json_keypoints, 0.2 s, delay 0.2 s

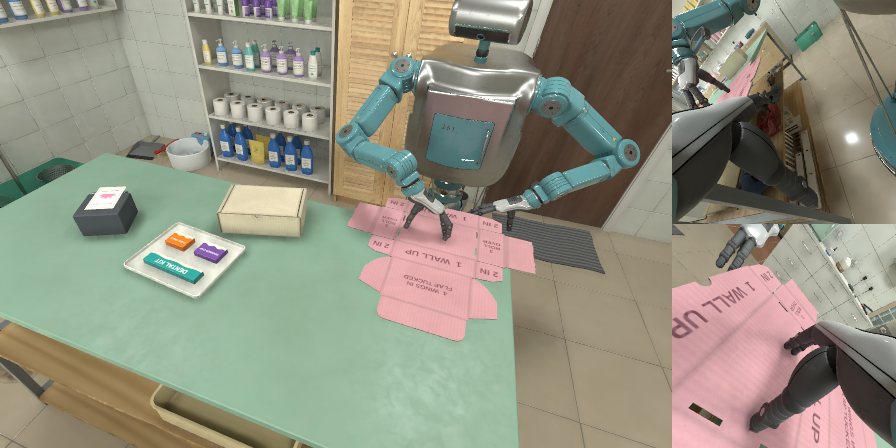R 520 -15 794, 10 2 -99, -1 100 2, 96, tips 15 -13 123, 21 105 124, 4 106 124. L 307 188 722, 5 -13 -99, -34 93 -14, 96, tips 15 13 123, 27 -143 97, 4 -153 102. Base. Camera 1382 25 1465, -73 -28 -63, -38 92 3
{"right": {"points": [508.3, -17.8, 913.6, 520.8, -73.2, 793.1, 519.8, 42.8, 795.5], "thumb": [15.2, -12.7, 122.5], "index": [21.1, 105.3, 124.4], "middle": [3.7, 106.1, 124.5]}, "left": {"points": [301.7, 203.8, 841.2, 287.7, 241.7, 714.2, 327.3, 133.9, 730.7], "thumb": [14.9, 12.8, 122.8], "index": [26.6, -143.1, 96.9], "middle": [3.9, -153.1, 101.9]}, "base": [0.0, 0.0, 0.000]}

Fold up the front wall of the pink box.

{"right": {"points": [508.7, -16.8, 906.0, 520.1, -74.6, 786.5, 519.2, 41.4, 786.5], "thumb": [15.2, -11.7, 123.5], "index": [22.1, 106.0, 124.1], "middle": [4.7, 106.0, 126.4]}, "left": {"points": [304.8, 202.8, 841.4, 290.7, 240.7, 714.4, 330.3, 132.9, 730.8], "thumb": [14.8, 12.7, 122.9], "index": [26.9, -142.9, 96.8], "middle": [3.9, -153.2, 101.7]}, "base": [0.1, 0.0, 0.000]}
